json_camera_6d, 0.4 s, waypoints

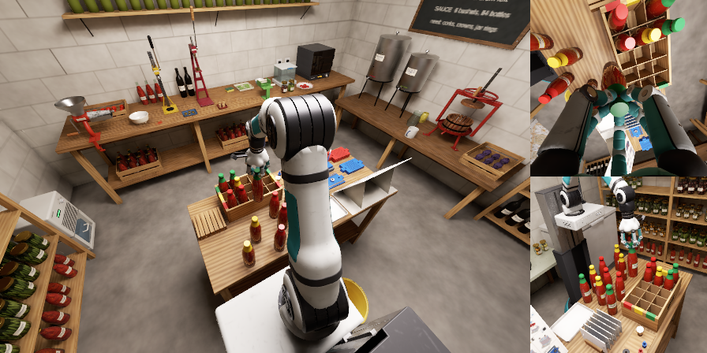R -38 -23 916, -2 61 80, 70 -56 45, 21, tips 0 -18 146, 18 -6 146, 11 15 146, -10 16 145, -18 -5 146. Base. Camera 1010, 0 -70 -72
{"arm": {"position": [-0.038, -0.023, 0.916], "rotation": [-0.716, -0.565, 0.409, 0.698, -0.561, 0.446], "gripper": 0.021, "thumb": [0.000, -0.018, 0.146], "index": [0.018, -0.006, 0.146], "middle": [0.011, 0.015, 0.146], "ring": [-0.010, 0.016, 0.145], "little": [-0.018, -0.005, 0.146]}, "base": [0.000, 0.000, 0.000]}

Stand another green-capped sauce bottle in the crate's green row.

{"arm": {"position": [-0.090, -0.122, 0.956], "rotation": [-0.717, -0.562, 0.412, 0.697, -0.560, 0.448], "gripper": 0.006, "thumb": [0.000, 0.007, 0.130], "index": [-0.014, 0.005, 0.121], "middle": [-0.010, -0.013, 0.120], "ring": [0.006, -0.012, 0.122], "little": [0.015, 0.002, 0.122]}, "base": [0.000, 0.000, 0.000]}
